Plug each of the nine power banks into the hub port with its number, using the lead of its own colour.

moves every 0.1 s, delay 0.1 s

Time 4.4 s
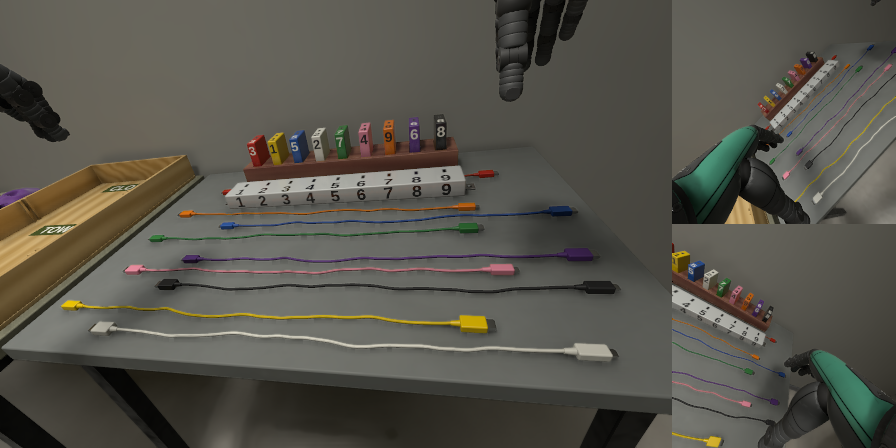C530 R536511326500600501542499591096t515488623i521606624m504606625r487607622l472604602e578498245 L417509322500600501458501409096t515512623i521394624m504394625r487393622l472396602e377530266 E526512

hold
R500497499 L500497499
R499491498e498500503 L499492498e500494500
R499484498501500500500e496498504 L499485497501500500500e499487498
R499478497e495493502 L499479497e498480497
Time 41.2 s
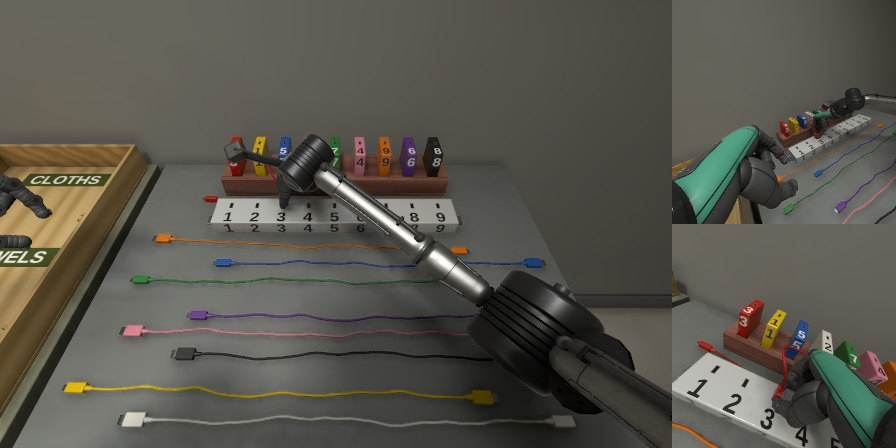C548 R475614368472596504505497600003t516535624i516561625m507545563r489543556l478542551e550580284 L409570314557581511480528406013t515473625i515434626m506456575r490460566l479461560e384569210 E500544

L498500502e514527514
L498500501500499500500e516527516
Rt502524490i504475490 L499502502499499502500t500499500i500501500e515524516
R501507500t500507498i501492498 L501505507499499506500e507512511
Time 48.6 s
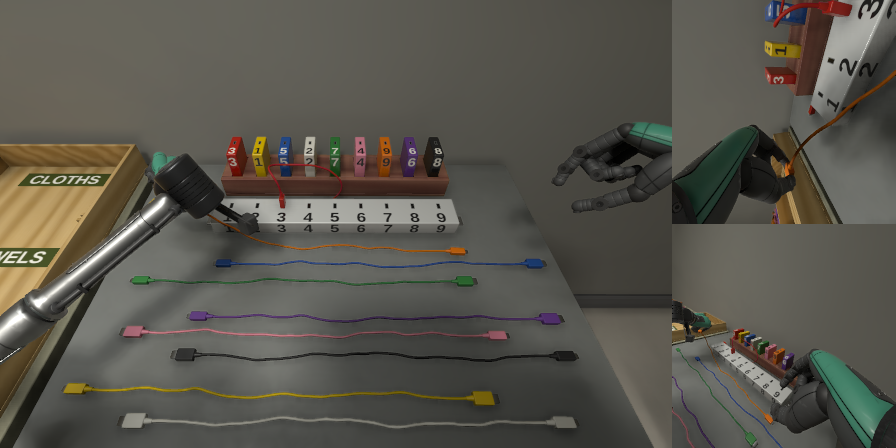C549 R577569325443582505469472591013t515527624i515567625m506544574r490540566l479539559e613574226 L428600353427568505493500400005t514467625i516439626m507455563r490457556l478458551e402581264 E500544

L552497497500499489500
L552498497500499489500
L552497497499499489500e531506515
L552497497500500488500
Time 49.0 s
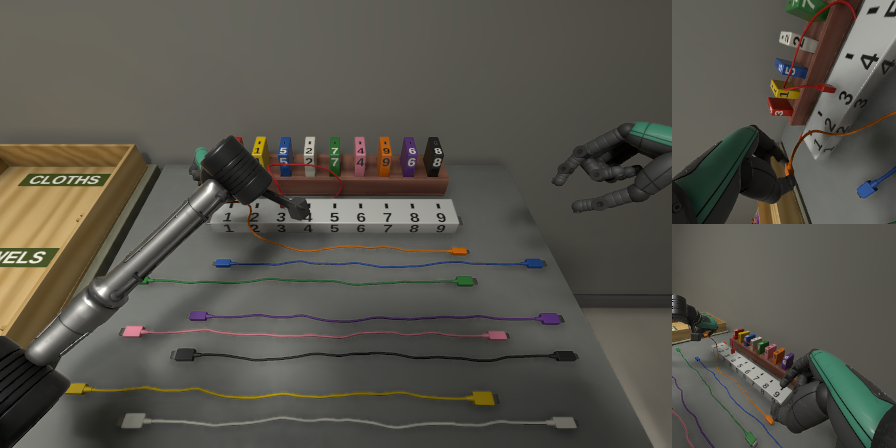C549 R577569325443582505469472591013t515527624i515567625m506544574r490540566l479539559e613574226 L453598350440580503495500400005t514467625i515439626m507455563r490457556l478458551e419586271 E500544

L552497497500500488500
L552497497500500489500
L552497497500499489500
L552497497500499489500
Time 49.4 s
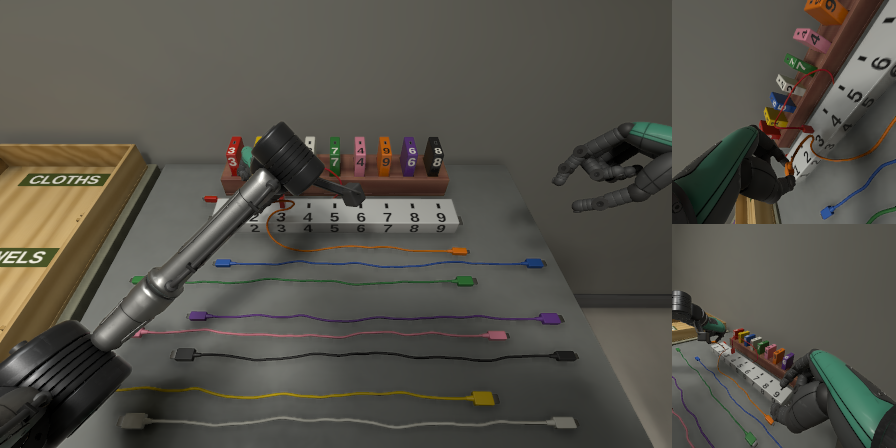C549 R577569325443582505469472591013t515527624i515567625m506544574r490540566l479539559e613574226 L472597349452588503495501400005t514467625i515439626m507455563r490457556l478458551e429588275 E500544

L552497497500500488500
L552497497500500488500
L551497497500500488500e532497505
L551497497500500489500e527492509
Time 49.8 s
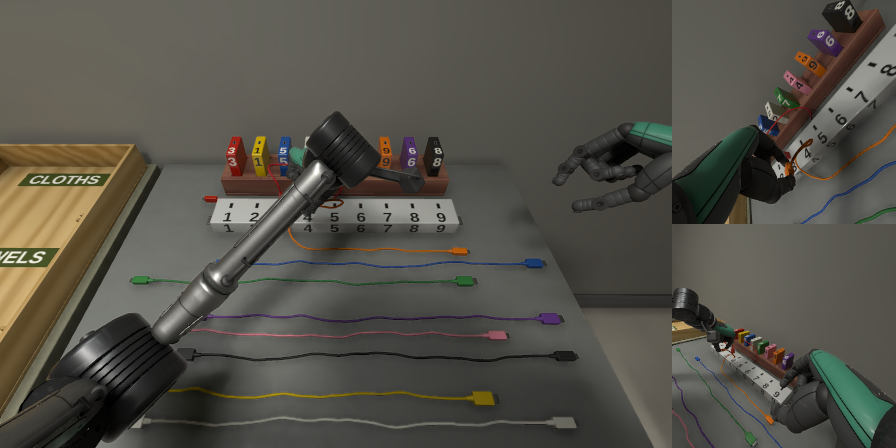C549 R577569325443582505469472591013t515527624i515567625m506544574r490540566l479539559e613574226 L495596347467594502496501400005t514467625i515439626m507455563r490457556l478458551e444588276 E500544

L551497498500499489500e519486514
L552497498500499488500i502512496e515481517
L552497498500500488500t502486496i502514495e513479518
L551497497500500488500t502484495i503516494e514478518
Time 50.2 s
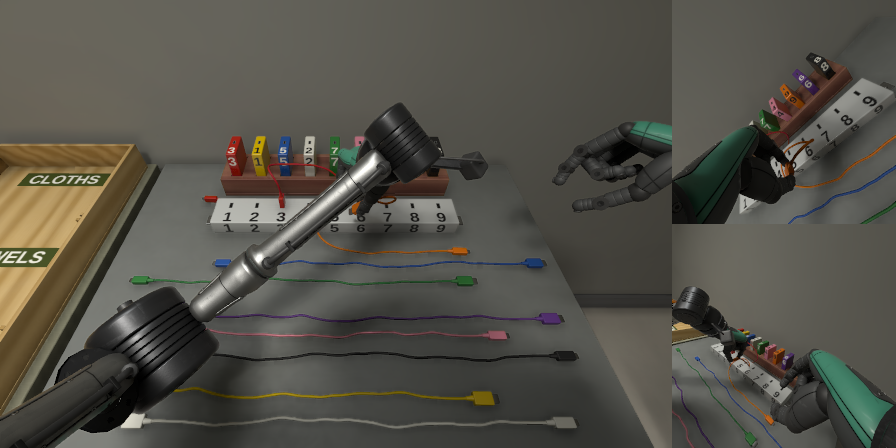C549 R577569325443582505469472591013t515527624i515567625m506544574r490540566l479539559e613574226 L517595345483598501497501400005t514467625i515439626m507455563r490457556l478458551e453583281 E500544

L551497498500500488500t502482494i503517494e515477517
L551499500500499488500t502480493i503519493e516475515
L549504508500499486500t503478492i503521492e515475514
L545510517500500485500e514476512
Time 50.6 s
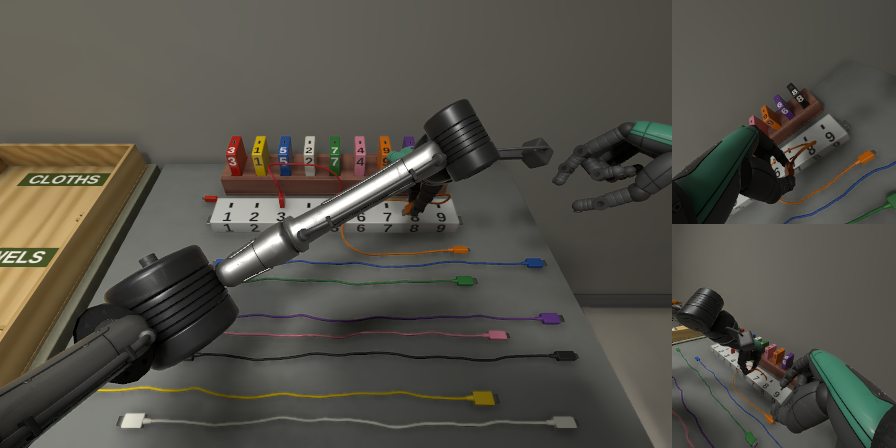C549 R577569325443582505469472591013t515527624i515567625m506544574r490540566l479539559e613574226 L541595345501600501498501400005t514467625i515440626m507455563r490457556l478458551e462570290 E500544

L536518527500500485500e511477510
L528523535500500485500t503479492e510477509
L520525539500499486500e512478507
R500500500 L515524539500499488500e518479504
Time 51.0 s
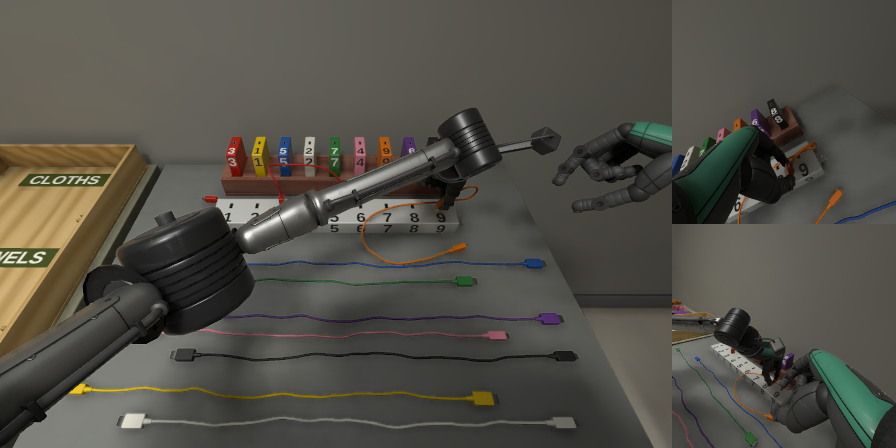C549 R577569325443582505469472591013t515527624i515567625m506544574r490540566l479539559e613574226 L554603355518598499498500400004t514466624i515439626m507455563r490457556l478458551e466563293 E500544

L509517532501500492500e518482501
L503510523501500495500e514487500
L500504512e507492500
L499501506e503495501
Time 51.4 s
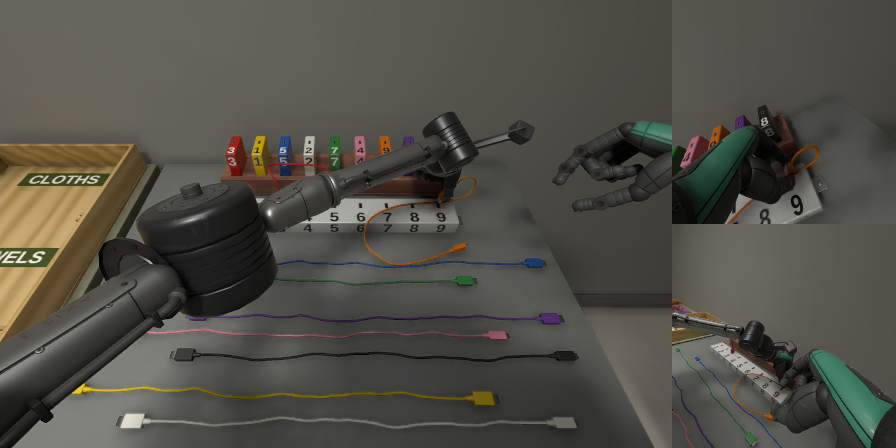C549 R577569325443582505469472591013t515527624i515567625m506544574r490540566l479539559e613574226 L558609367527596499498499400004t514466624i515439626m507455563r490457556l478458551e473555293 E500544

Lt502485496i503515495r500500499e501497500
Lt502491498i502510497
Lt502490497
hold
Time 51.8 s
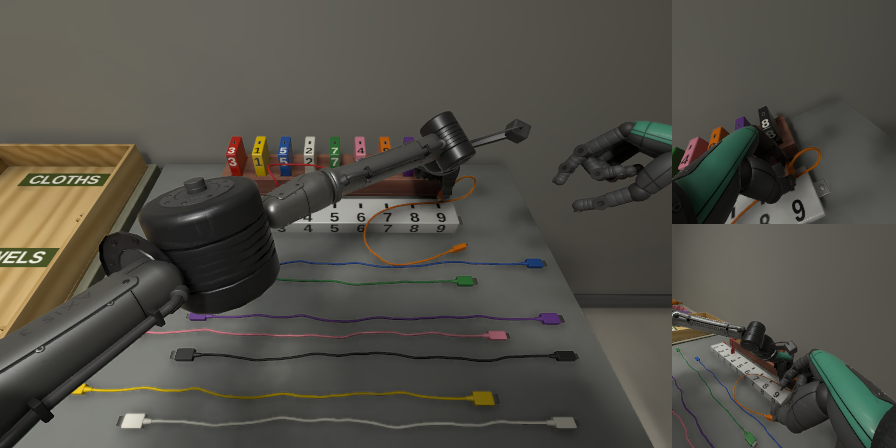C549 R577569325443582505469472591013t515527624i515567625m506544574r490540566l479539559e613574226 L558609368528596499498500400005t515467625i516439626m507455563r490457556l478458551e474553293 E500544

hold
hold
L500500495
L500500489
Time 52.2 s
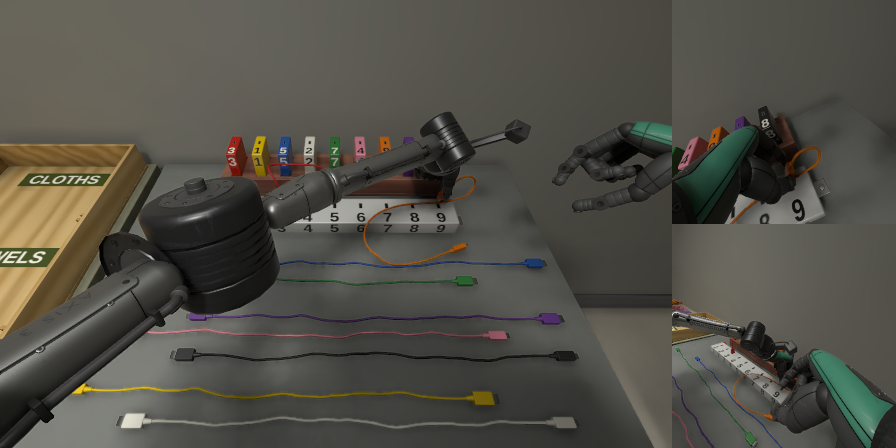C549 R577569325443582505469472591013t515527624i515567625m506544574r490540566l479539559e613574226 L558609368528596500498500400005t515467625i516439626m507455563r490457556l478458551e474553293 E500544

L500503488500499500500e490500505
L500505493499499500500t501490497i501510497
L501504502r500500501
L502501509l501500501
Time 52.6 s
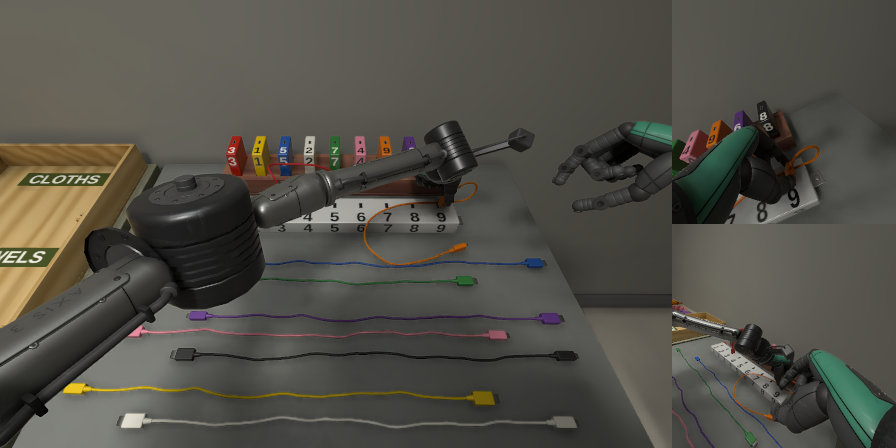C549 R577569325443582505469472591013t515527624i515567625m506544574r490540566l479539559e613574226 L558610364528596499499499400005t515467625i516439626m507455563r490457556l478458551e471554294 E500544

L503500512i501509497m500500501
L503499512
L502498508e515490495
L500496505e506489500
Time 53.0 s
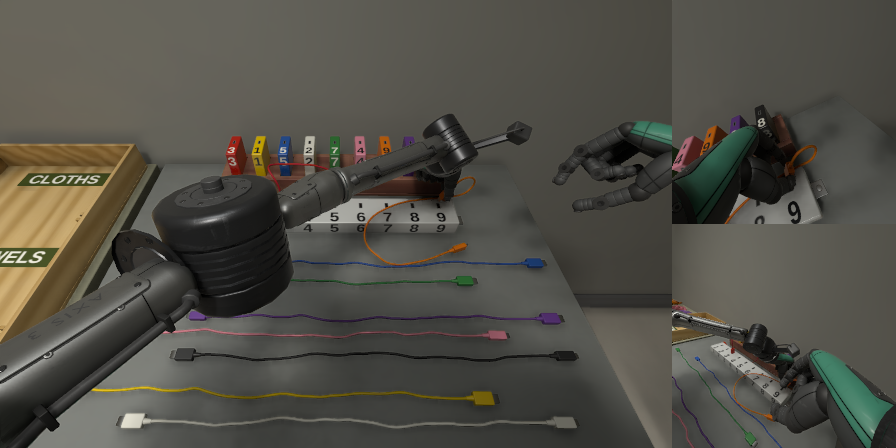C549 R577569325443582505469472591013t515527624i515567625m506544574r490540566l479539559e613574226 L559610369528596499499499400005t515467624i515439626m507455563r490457557l478458551e478552292 E500544

L499495498
L498497492
L497498489
L497499489
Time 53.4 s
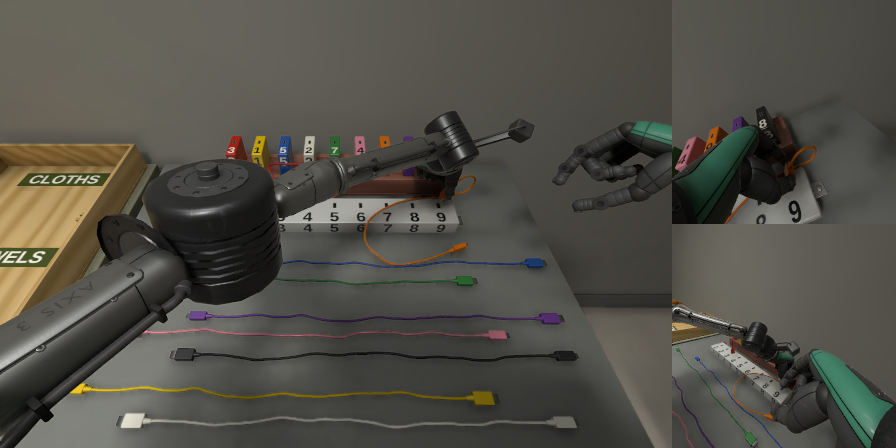C549 R577569325442582505469472591013t515527624i515567625m506544574r490540566l479539559e613574226 L559609367528596499499499400005t515467624i515439626m507455564r490457557l478458551e474550294 E500544

L498500492
hold
hold
hold
L501501498499500500500
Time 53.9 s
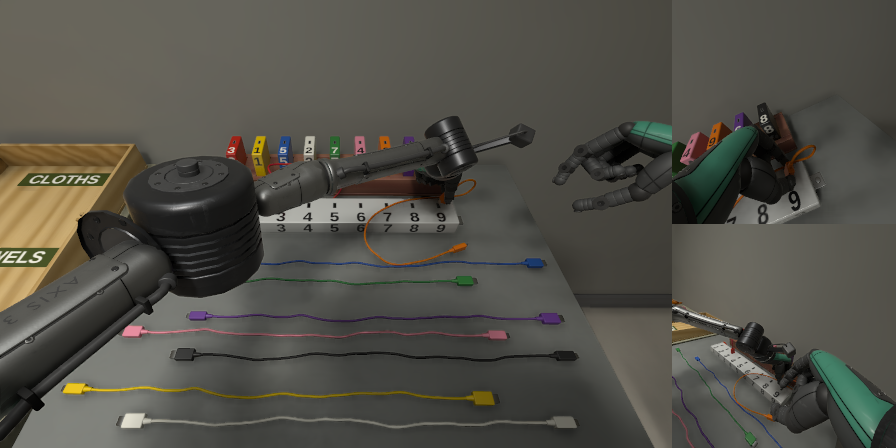C549 R577569325443582505469472591013t515527624i515567625m506544574r490540566l479539559e613574226 L558609365528596499499499400005t515467624i515439626m507455564r490457557l478458551e472550295 E500544

L501503497i502511497
L501505497
L500505499
L499503500
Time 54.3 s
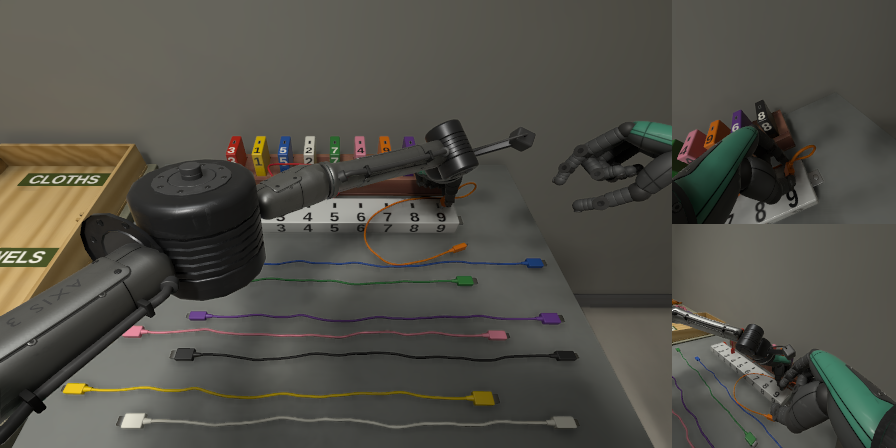C549 R577569325443582505469472591013t515527624i515567625m506544574r490540566l479539559e613574226 L559611364527596498499498400005t515467624i516439626m507455564r490457557l478458551e472551295 E500544

L497502500
L496502500t500488496i501513496m500500499r500500499
L495501500t500486496i502515495
L494501500t500484495i502517494
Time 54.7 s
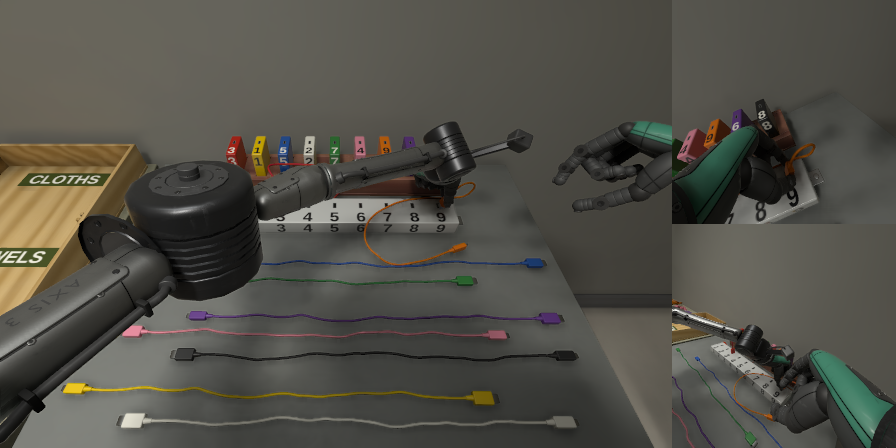C549 R577569325443582505469472591013t515527624i515567625m506544574r490540566l479539559e613574226 L558611364528596498499499400005t515466624i515439626m507455563r490457556l478458551e471551295 E500544

L494501500t501483494i503518493
L494502500t501481494i503520493
L495502501499501501500t502480493i504521492l500500499
L496502501t501480493
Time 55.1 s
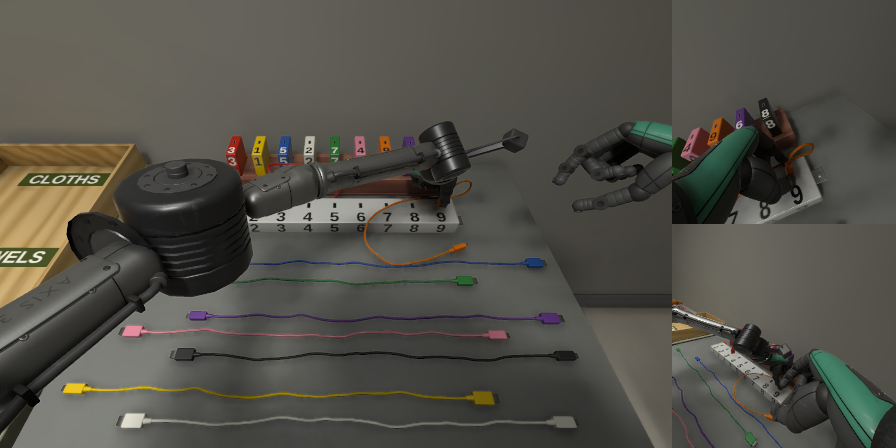C549 R577569325443582505469472591013t515527624i515567625m506544574r490540566l479539559e613574226 L556611364528596498499499400004t515467624i515439626m507455563r490457556l478458551e469551296 E500544

L498504501500500500500
hold
hold
L498504501
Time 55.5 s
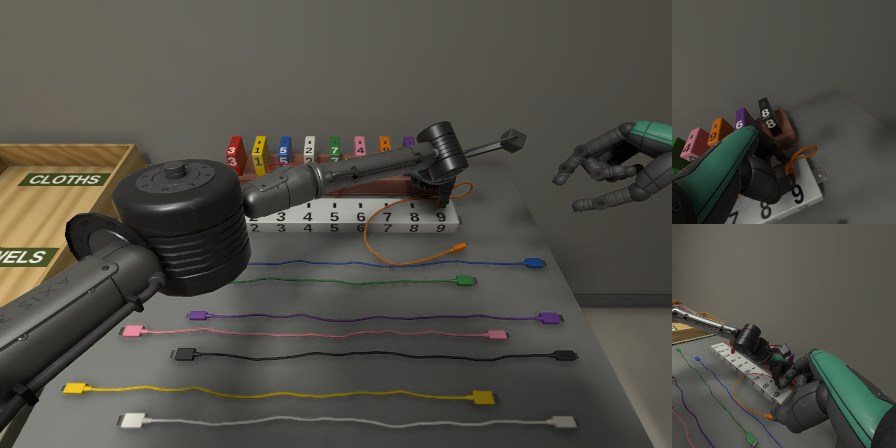C549 R577569325443582505469472591013t515527624i515567625m506544574r490540566l479539559e613574226 L556611364528596498498498400004t515467624i517440626m507455563r490457556l478458550e468552296 E500544

hold
hold
hold
L499501501t502479492
L501498501
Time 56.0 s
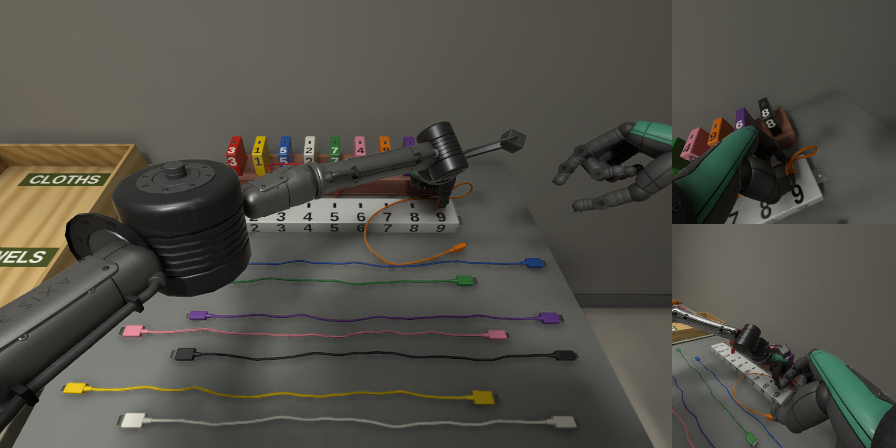C549 R577569325443582505469472591013t515527624i515567625m506544574r490540566l479539559e613574226 L556611364528596498498499400004t515467624i518440626m507455563r490457556l478458550e468552296 E500544

L502496502499498500500
L504494502498497500500t503482494i501518494
L505495503498495500500t504488497i500512496
L505496503498495500500t504490498i500510497
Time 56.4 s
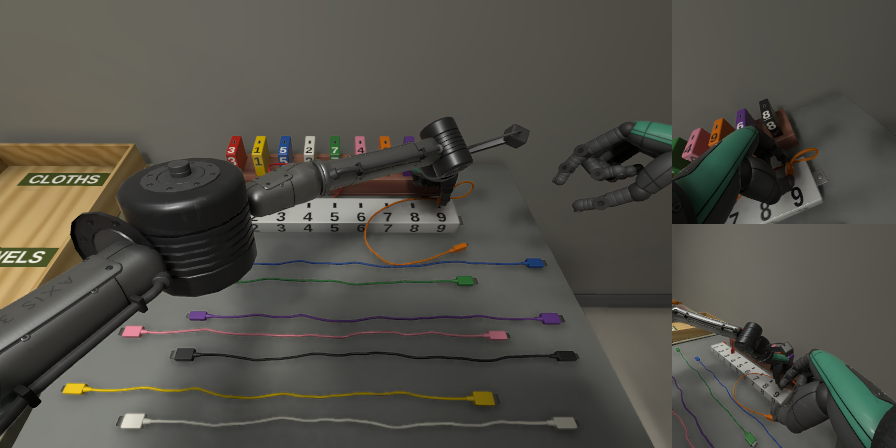C549 R577569324443582505469472591013t515527624i515567625m506544574r490540566l479539559e613574226 L557609364528596497501496400004t513466624i516439626m507455563r490457556l478458550e472550295 E500544

L503498502498496500500
hold
Lt501489497
hold
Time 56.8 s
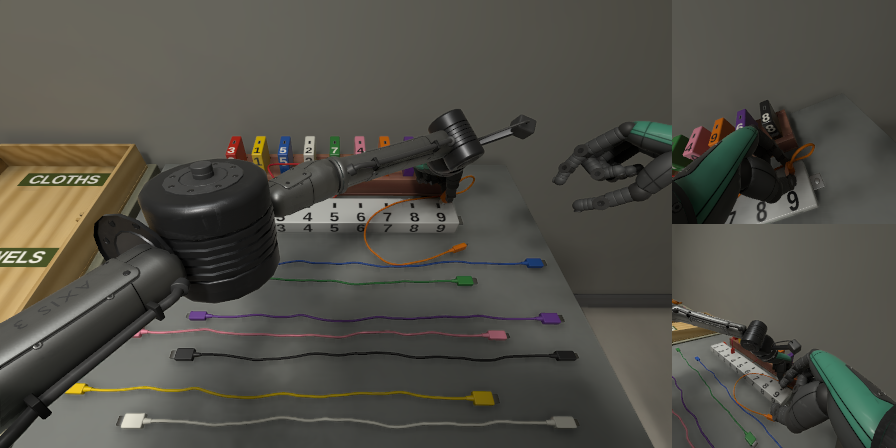C549 R577569325443582505469472591013t515527624i515567625m506544574r490540566l479539559e613574226 L558609365528596496506494400005t516467625i516439626m507455563r490457556l478458550e475550294 E500544

hold
L499501499503503500500
L499502499505506501500
L499503499506508501500
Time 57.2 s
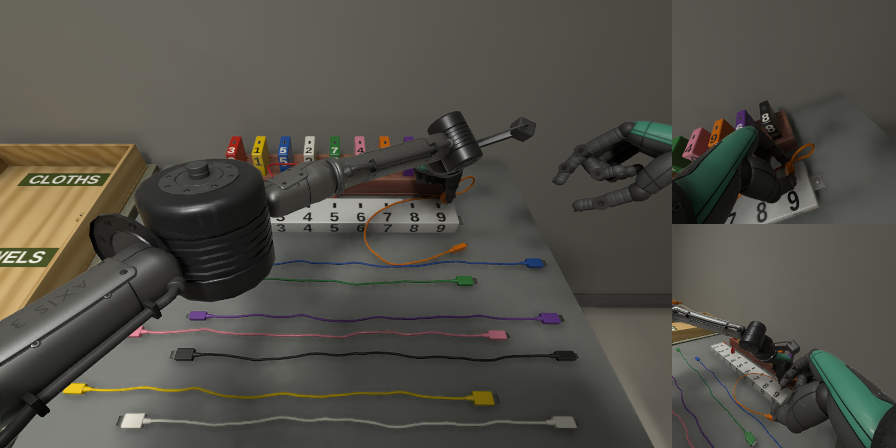C549 R577569325442582505469472591013t515527624i515567625m506544574r490540566l479539559e613574226 L558609365527596499502498400005t516467625i516439626m507455563r490457556l478458550e473550295 E500544

L500502499505508500500
L499504499504505500500
L499504500
L500503500
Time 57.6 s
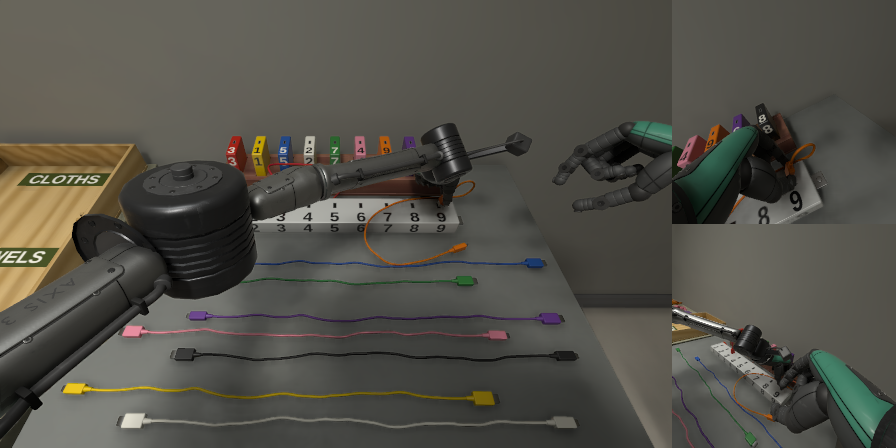C549 R577569325443582505469472591013t515527624i515567625m506544574r490540566l479539559e613574226 L558611365527596502495503400005t516467625i516439626m507455563r490457556l478458550e470551296 E500544

L498502500t500489497
L497502500
L496502500t500487496i502512496
L495501500500499500500t500485495i502514495
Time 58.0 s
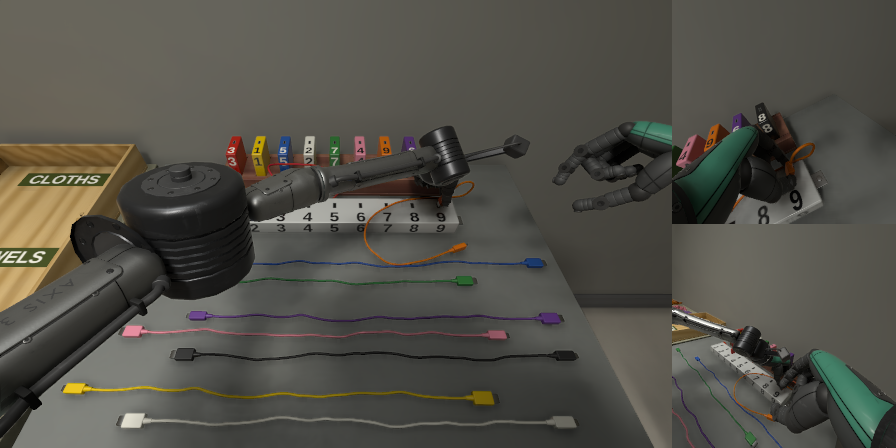C549 R577569325443582505469472591013t515527624i515567625m506544574r490540566l479539559e613574226 L557611365527596502494504400005t516467625i516439626m507455563r490457556l478458550e469552296 E500544

L494501500t500483494i503516494
L495501500500499500500t500482494i503518494
L495502500500499500500t500480493i503520493
Lt500480492i502521492
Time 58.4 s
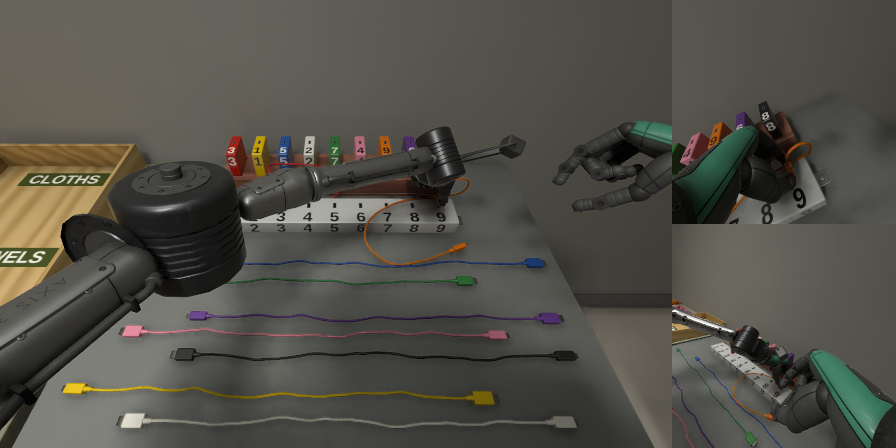C549 R577569325442582505469472591013t515527624i515567625m506544574r490540566l479539559e613574226 L556611365528596503495504400004t515466625i517439626m507455563r490457556l478458550e467552297 E500544

L498503501
L499504501
L499504500
hold
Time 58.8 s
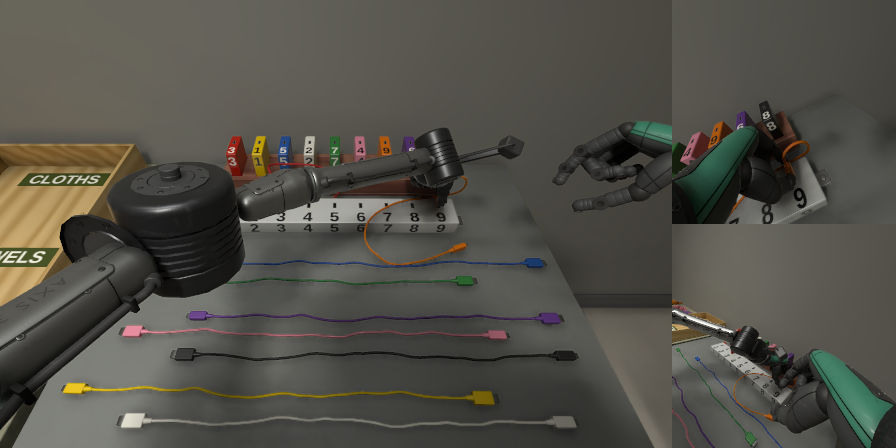C549 R577569325443582505469472591013t515527624i515567625m506544574r490540566l479539559e613574226 L556611365528596503496504400004t515466624i515439626m507455563r490457556l478458550e467552297 E500544

hold
hold
L498504501500501501500
L498504501500503500500
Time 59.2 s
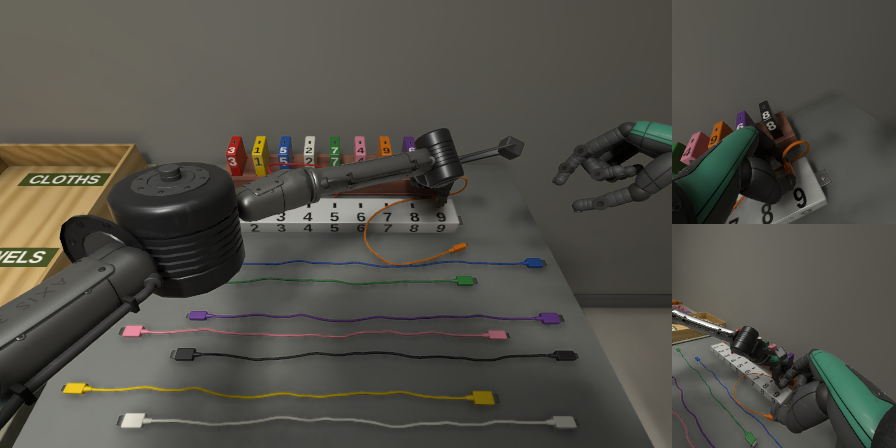C549 R577569325443582505469472591013t515527624i515567625m506544574r490540566l479539559e613574226 L556611365528596503496504400004t515466624i515439626m507455563r490457556l478458550e467552297 E500544

L498504501500504500500
L498504501500499500500
L499503500500494501500
L499503500500496501500
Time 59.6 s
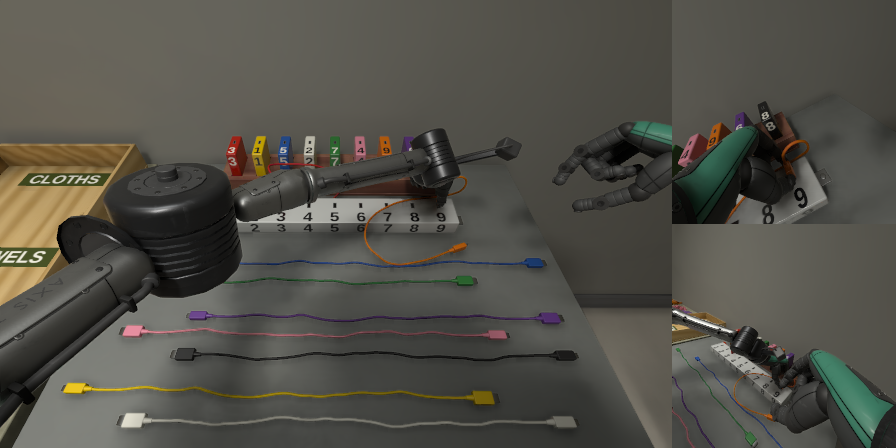C549 R577569325443582505469472591013t515527624i515567625m506544574r490540566l479539559e613574226 L556611365528596503494505400004t515466624i515439626m507455563r490457556l478458550e466553297 E500544

L499503500499501501500
hold
hold
hold
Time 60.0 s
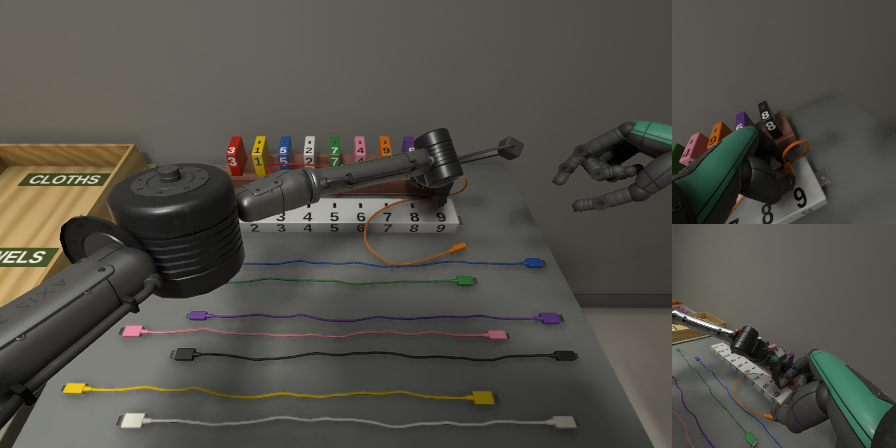C549 R577569325443582505469472591013t515527624i515567625m506544574r490540566l479539559e613574226 L556611365528596503495504400004t515466624i515439626m507455563r490457556l478458550e467553297 E500544

hold
L498505501t502472488i506529486l500500501
L498507501t503466484i507535482
L498510501
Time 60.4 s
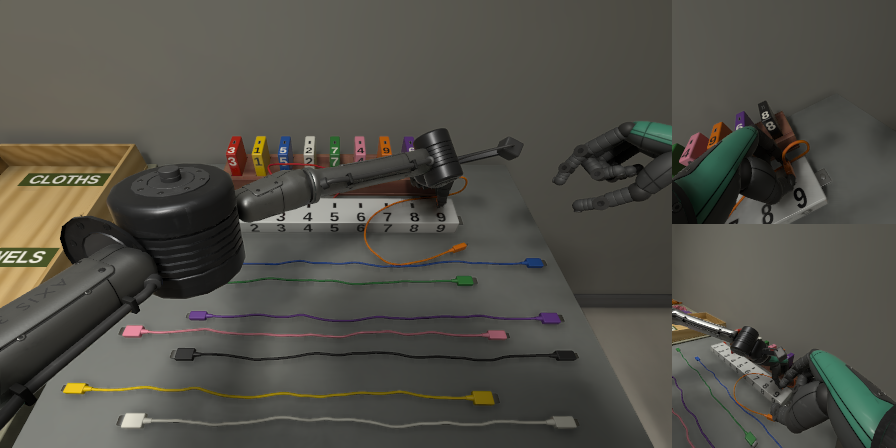C549 R577569325443582505469472591013t515527624i515567625m506544574r490540566l479539559e613574226 L556612365528596503494504400004t515466624i515440626m507455563r490457556l478458551e467553297 E500544

L498513501l501500500
L498515501
L498516501t504466484
hold
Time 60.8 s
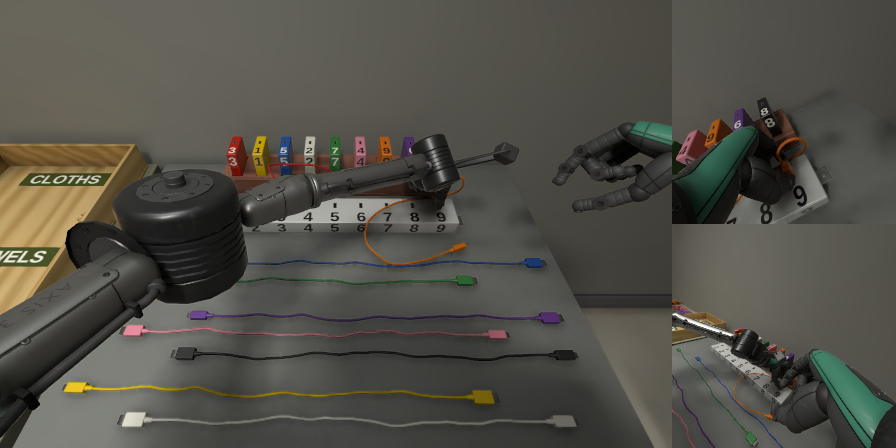C548 R577568325443582505469472591013t515527624i515567625m506544574r490540566l479539559e614574227 L556614366528596503495505400004t515466624i516440626m507455563r490457556l478458551e468554296 E500544

hold
hold
hold
L499507500t502482494i503519493
L499504500t501500500i500501500
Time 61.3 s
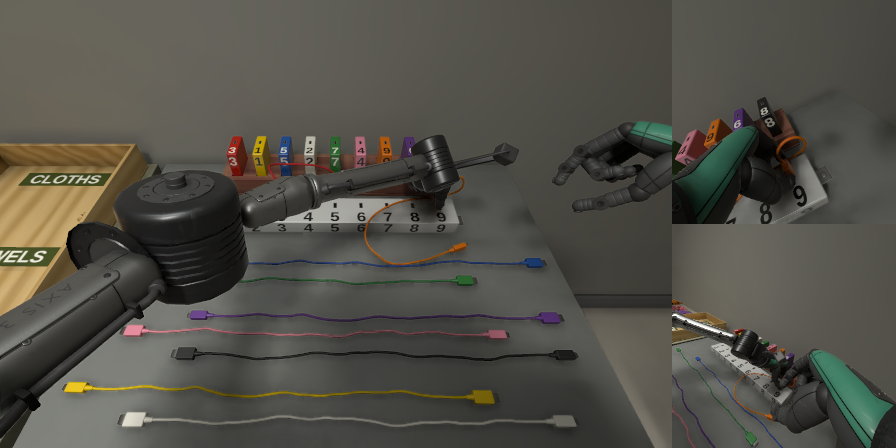C548 R577568325443582505469472591013t515527624i515567625m506544574r490540566l479539559e614574227 L556614366528596503495505400004t515466624i516440626m507455563r490457556l478458551e468554296 E500544

L500502500t500501500i500499500
L500500500t500501500i500499500
Lt500501500i500498500
L500498500t500502500i500498500
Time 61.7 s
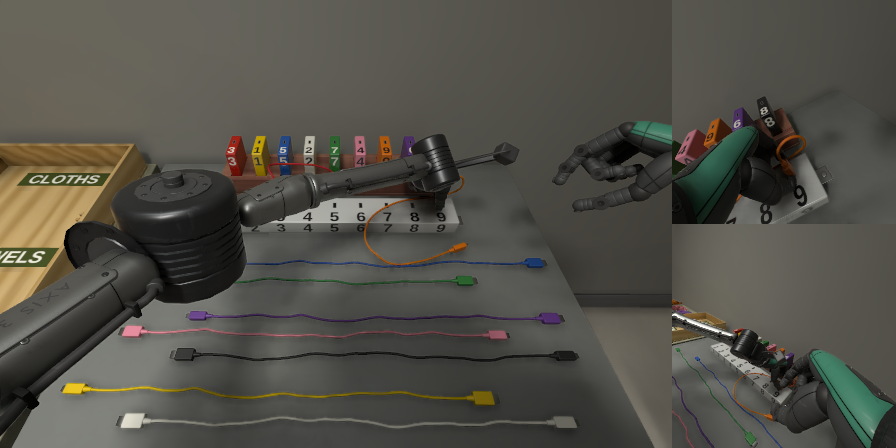C549 R577569324442582505469472591013t515527624i515567625m506544574r490540566l479539559e613574226 L555614365527596502495504400007t516468624i516438626m507455563r490457556l478458551e467554296 E500544

L500495500500499502500t499503499i499497499
L501490500499499504500m500500501
L503487500498498507500t500502500i500499500m500501505r500501502l501502503
L503486499498498508500m500501504r500502506l501502506
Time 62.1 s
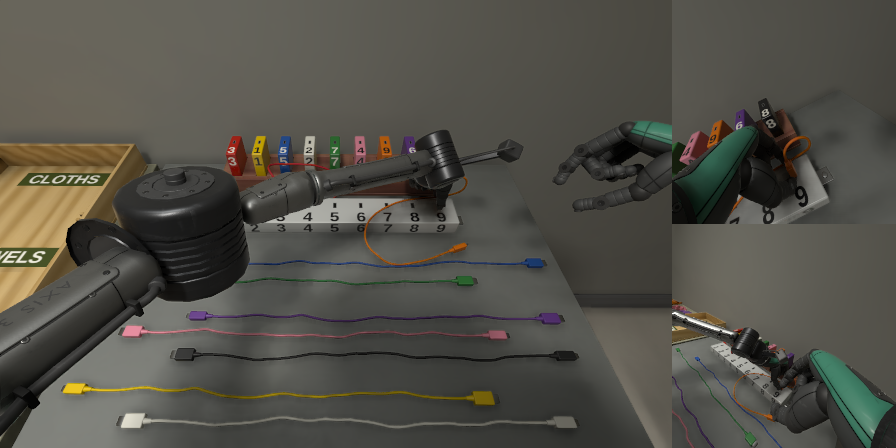C549 R577568325443582505469472591013t515527624i515567625m506544574r490540566l479539559e613574226 L555611365524597502496503400012t515471624i515434625m507455563r490457556l478458551e470551295 E500544

L503487499498498507500i500501500m500501507r500501504
L501489500499499505500m500500504r500503504l500501502
L501493500499499503500m500499504r500502503l500500502
Lm500500502r500501503
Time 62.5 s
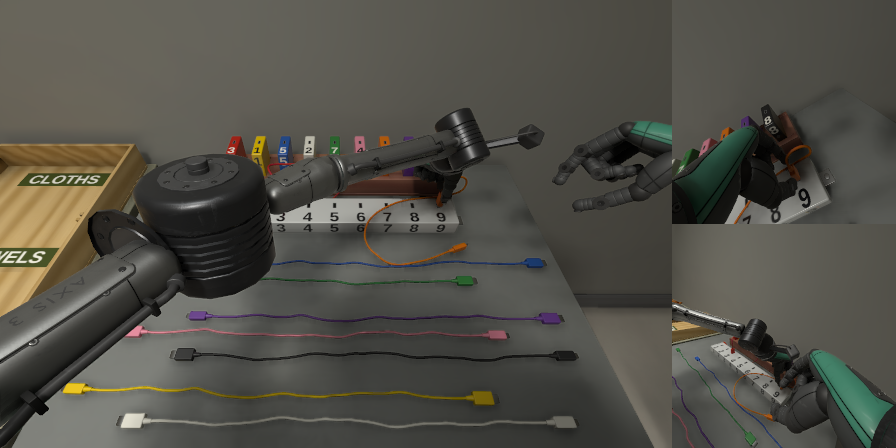C549 R577569325443582505469472591013t515527624i515567625m506544574r490540566l479539559e613574226 L556607365515599500498501400012t515472624i515435625m507456570r490460562l479461556e476548294 E500544

L500499500500500501500m499500502r500500502l500500502
Lm499500502r500500502l500500502
Lm500500502r500500502
Lr500499501
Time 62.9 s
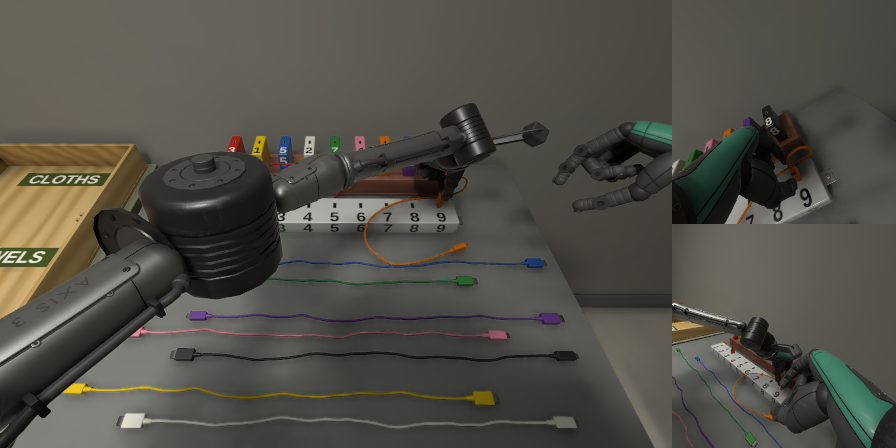C549 R577569325443582505469472591013t515527624i515567625m506544574r490540566l479539559e613574226 L556606365513599500498500400012t515472624i515435625m506456572r490461565l478461559e476548294 E500544

Lt500498500i500502500m500500502r500499501
Lt500495500i500504500m500500501
Li500504500
Lt499496500i500505500
Lt499496500i500504500
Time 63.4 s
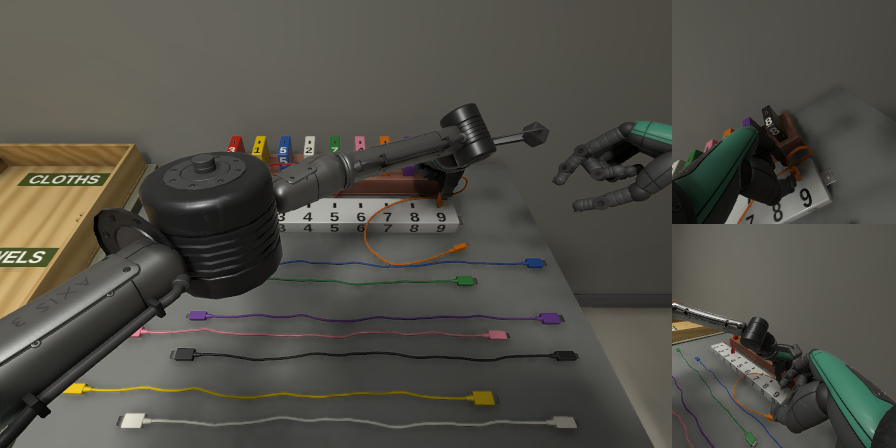C549 R577569325443582505469472591013t515527624i515567625m506544574r490540566l479539559e613574226 L556606365513599500498501400005t515468624i516439625m506456574r490460566l479461559e476548294 E500544

Lt501491497i502509497m500500499r500500499
Lt500499500i500501500m499500500r499500500
Lt501494498i501507498m500500499r500500499
Lt501486495i502515494m500500497r500500497l500500497
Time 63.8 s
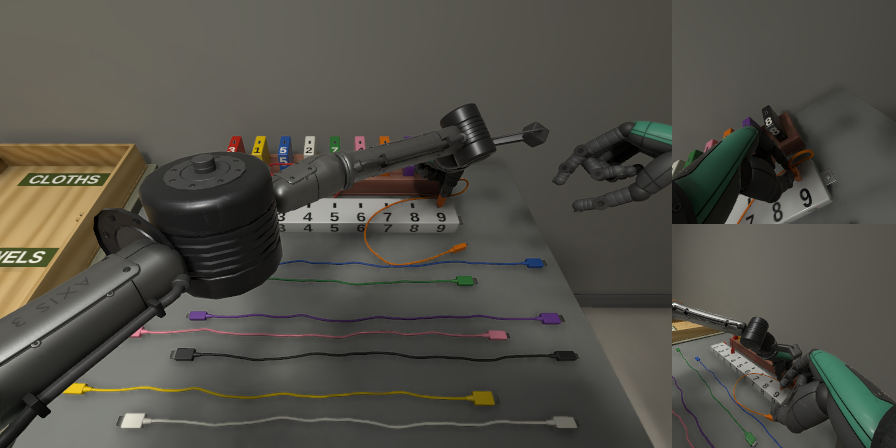C549 R577569325443582505469472591013t515527624i515567625m506544574r490540566l479539559e613574226 L556606365513599500498501400000t515462623i516445625m506456574r490460566l478461559e476548294 E500544

Lt503477490i505523489l501500497
Lt501488495i502512495m500500497r500500497
Lt501497499i501503499m500500497r500500497l501499498
Lt501501500i500500501m500500497l501499498
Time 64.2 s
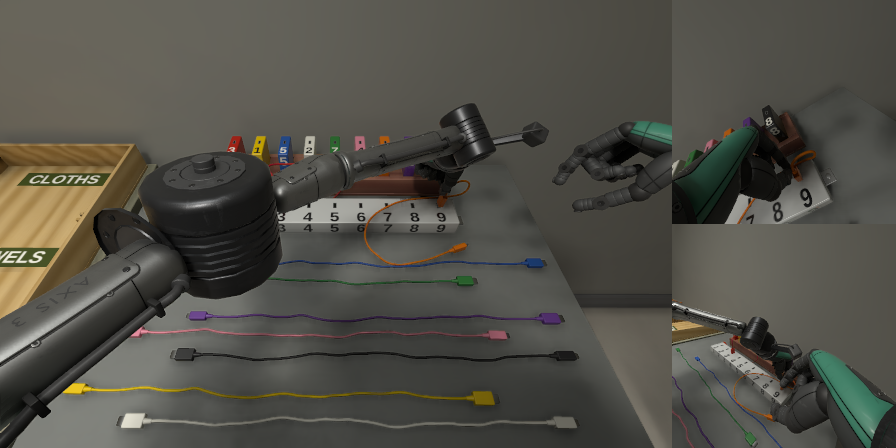C549 R577569325443582505469472591013t515527624i515567625m506544574r490540566l479539559e613574226 L556606365513599500498501400000t514458622i517449623m506456570r490460562l479461556e476548294 E500544

Lt501501501m500500497r500500497l500500498
L500500500t501501501i500499500m500500497r500499498l500500498
L500502500i500499500m500500499
L500505500i500499500r499499500l500499500
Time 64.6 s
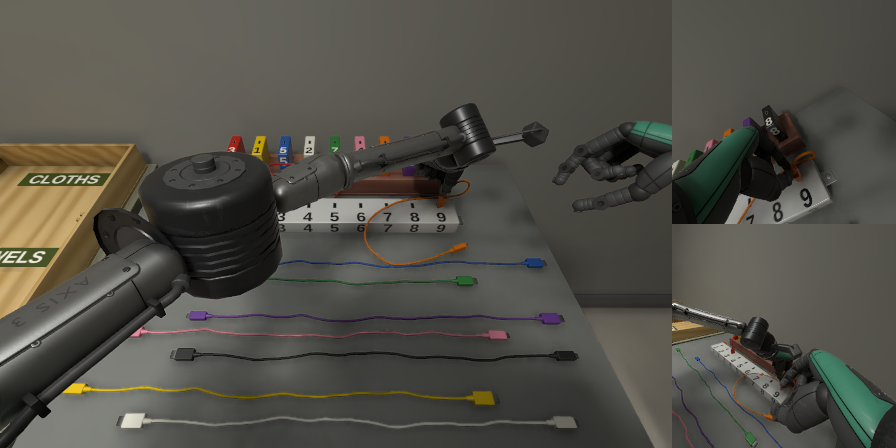C549 R577569325443582505469472591013t515527624i515567625m506544574r490540566l479539559e613574226 L556606365513599500498501400000t515460623i517448624m506456567r490459559l479460554e476548294 E500544

L500508500m500500501l500500501
L500511499m500500501r500500501
L499514499t500501501i499498501m500500502r500500502l500501501
L499518500t500502501m500500502l501500502
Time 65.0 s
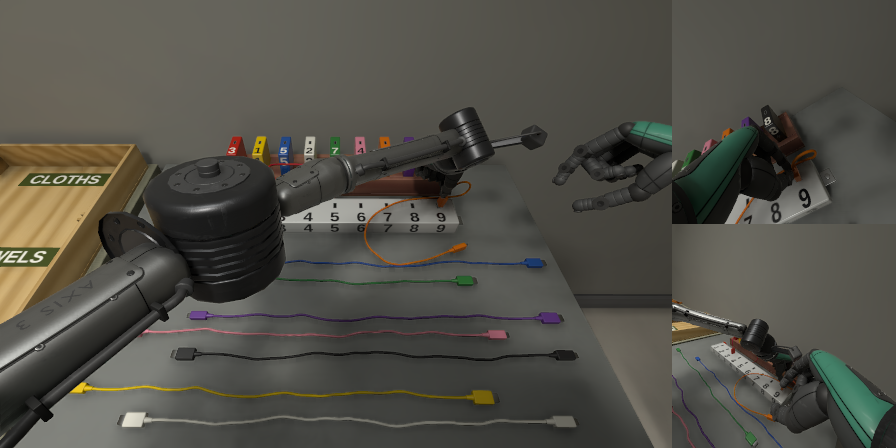C548 R577568325443582505469472591013t515527624i515567625m506544574r490540566l479539559e614574227 L556607366514599501498501400000t515459623i517449623m506456567r490459560l478460554e477549294 E500544

L499521500i499496502m500500502r500500502l501500502
L498523500t500503501m500500502r500500502
Li499494502m500500502l500501501
Lr500500501l500501501
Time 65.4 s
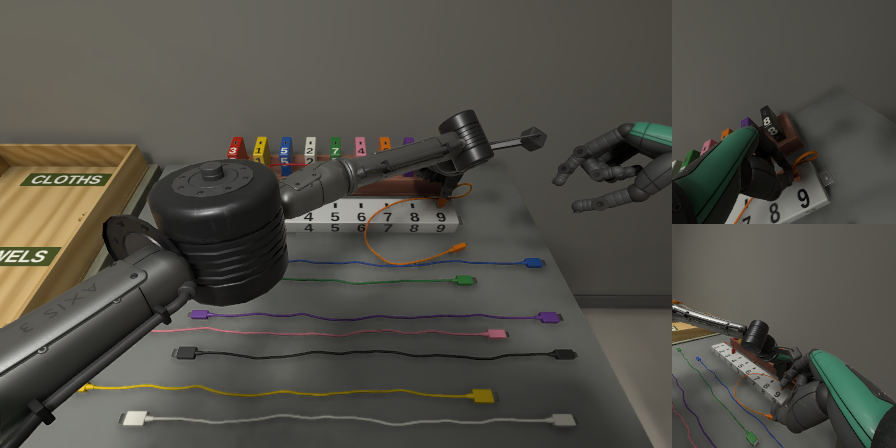C548 R577568325443582505469472591013t515527624i515567625m506544574r490540566l479539559e614575227 L557607366515599502498502400000t515460623i517450623m506456570r490459563l479460557e478549294 E500544

L497517501m500500502r500500501
L497510501t500503501l500500501e499499501
L498505501r500500501
L498501501
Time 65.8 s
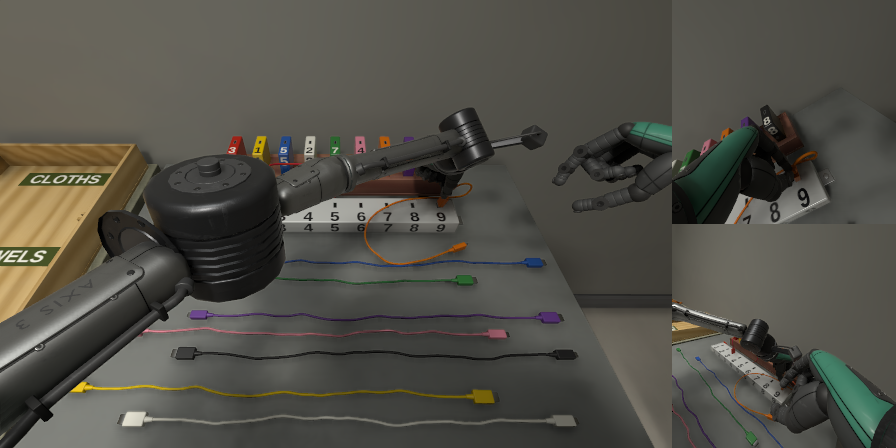C549 R577569325443582505469472591013t515527624i515567625m506544574r490540566l479539559e613574226 L556607365514599501498501400000t515463624i517449624m506456572r490459564l478461558e477548294 E500544

L499500499t500501501i499493502m500500502r500500502l500500502
Li499493502
Li499494501l501500501
Li499495501
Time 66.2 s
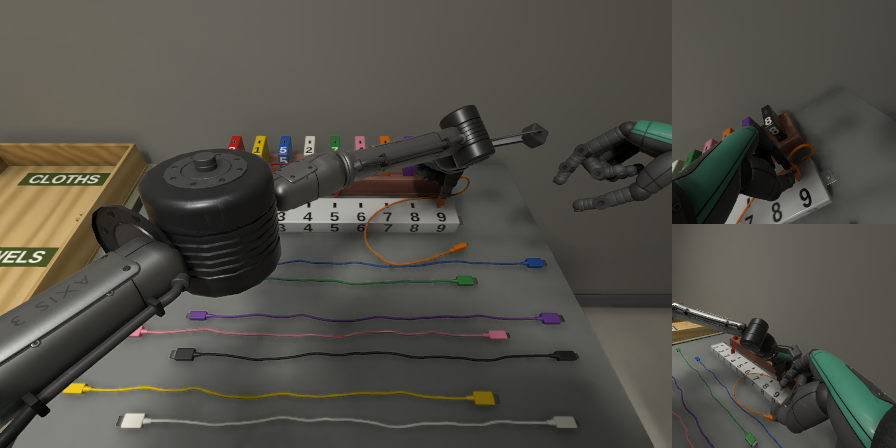C549 R577568325443582505469472591013t515527624i515567625m506544574r490540566l479539559e613574226 L556607365514599501498501400000t515464625i516443625m506456574r490459565l478461559e476547294 E500544

hold
L501499500
R500500500 L504498500
L505497500i500499500
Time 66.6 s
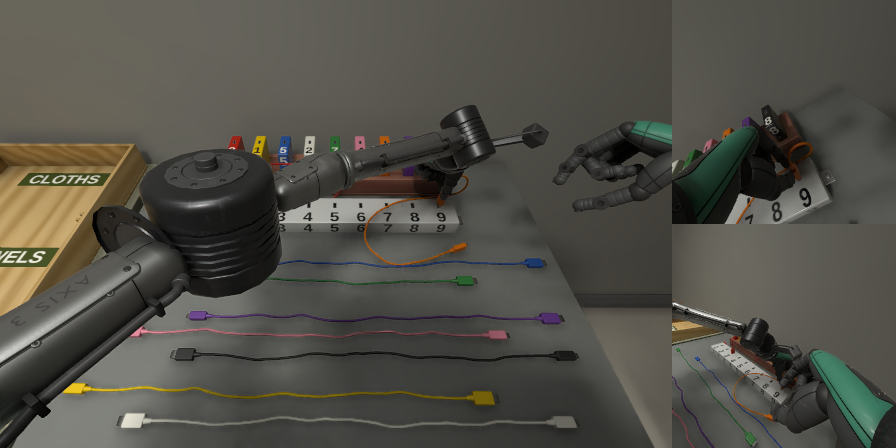C549 R577568325443582505469472591013t515527624i515567625m506544574r490540566l479539559e613574226 L556607365513599500498501400001t515464625i515440626m506456574r490459566l479461559e477547294 E500544

L504497500i500502500
hold
hold
L499501500
